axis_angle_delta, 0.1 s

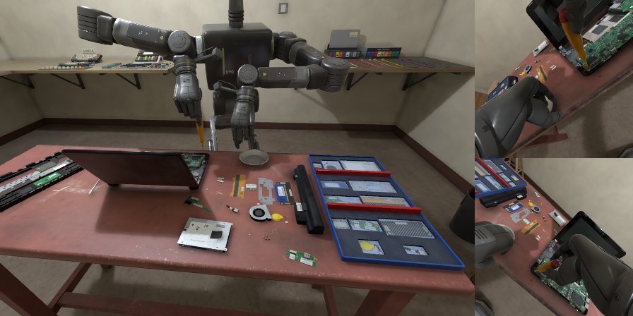R 461 -189 142, -5 8 -100, 100 -6 -5, 8, tips 15 30 124, 15 61 126, 7 45 63, -10 43 56, -22 41 51. L 450 -63 43, 0 0 -100, -94 33 0, 9, tips 15 -30 125, 15 -64 126, 6 -43 75, -10 -40 66, -21 -39 60. Base. Camera 1098 -165 399, -83 12 -54, 16 99 -2

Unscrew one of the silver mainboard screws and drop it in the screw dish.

right position: -0.1 0.0 -0.2; rotation: 0.02 -0.01 1.00 23.7; gripper: 0.0; thumb: 0.1 0.9 -0.3; index: 0.1 -1.0 -0.3; middle: 0.0 0.0 0.0; ring: 0.0 -0.1 0.1; little: 0.0 0.0 0.0
left position: 0.0 0.0 0.0; thumb: 0.0 0.0 0.0; index: 0.0 0.0 0.0; middle: 0.0 0.0 0.0; ring: 0.0 0.1 -0.1; little: 0.0 0.0 -0.1
base: 0.0 0.0 0.0
